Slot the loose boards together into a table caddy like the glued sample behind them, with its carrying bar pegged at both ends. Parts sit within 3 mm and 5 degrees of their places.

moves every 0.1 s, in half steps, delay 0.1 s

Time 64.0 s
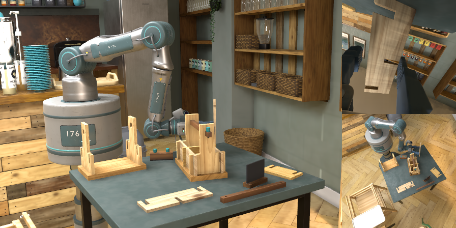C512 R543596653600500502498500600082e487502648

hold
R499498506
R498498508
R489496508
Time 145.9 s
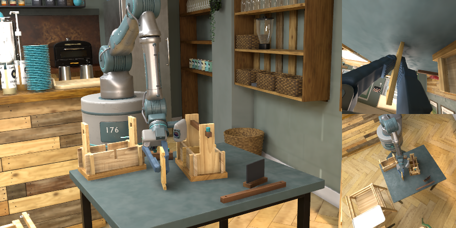C512 R491613560511570429599500516008e476474624

hold
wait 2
R497488501
R498480504
R499466506504498500500
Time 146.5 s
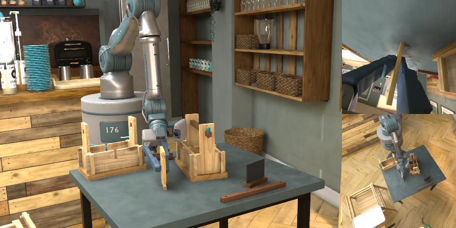C512 R491612560511570429599500516008e476474624

R499458511509496500500
R496458516519494503500
R495464524527490505500
R495470531534488504500
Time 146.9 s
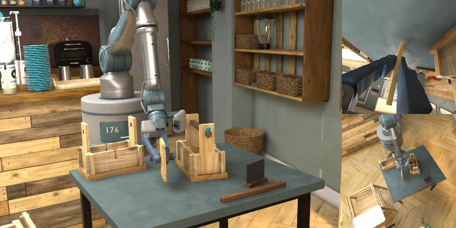C512 R491605562512574434598500518008e472465629

R495472538536488505500
R493470541536488505500
R488466541536486505500
R478460543537486507500
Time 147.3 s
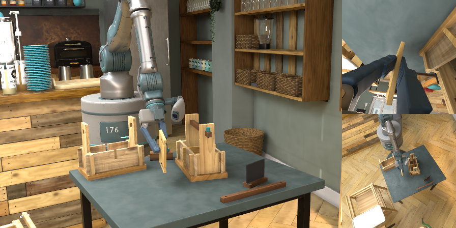C512 R491599569514588455597498526008e466455635

R467456544535488511500
R459450542534490513500
R453444544535490515500
R451438545534490517500
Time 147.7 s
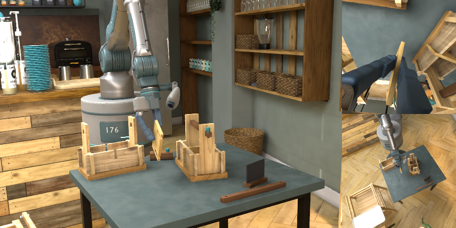C512 R485590578511597479594497534008e459448641

R448434545534490517500
R446428545535490515500
R444424544537490516500
R442424545536492518500
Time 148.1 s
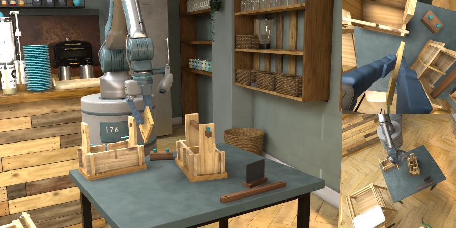C512 R474577587500600504592498540008e454442647

R438430543536492518500
R436456542536494518500
R435488539536494518500
R435526536535494520500
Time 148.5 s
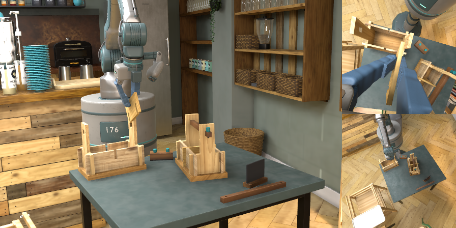C512 R462563596488595528590498545008e451441649

R435552536533494519500
R435564535532494521500
R437562531530494520500
R447560525525496517500
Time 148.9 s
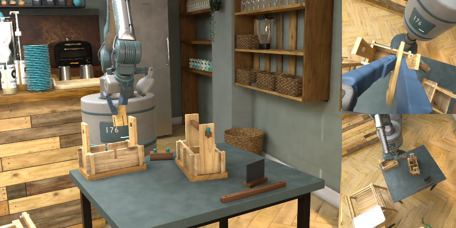C512 R449572603475583549588499548008e451450636

R459558520519498512500
R476550512512498508500
R490538506
R498522504
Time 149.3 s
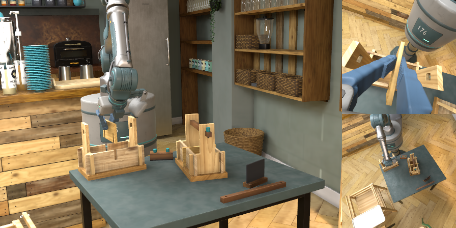C512 R440585606466572561587499549008e451462624

R499510502
R499502502
hold
hold
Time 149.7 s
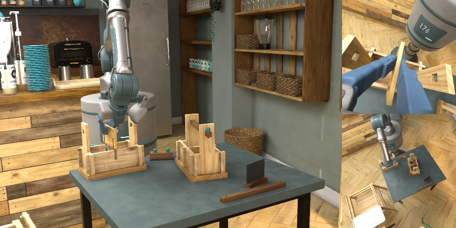C512 R440588607466572560587500550008e452464623

hold
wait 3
R502500501501502498500
R504504502
R502508501499502497500
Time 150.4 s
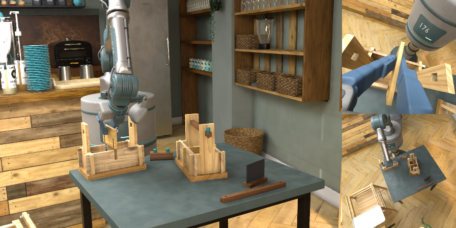C512 R440588607467572561587499549008e452464622

R501508503
R501506503
R501504503
R501504503
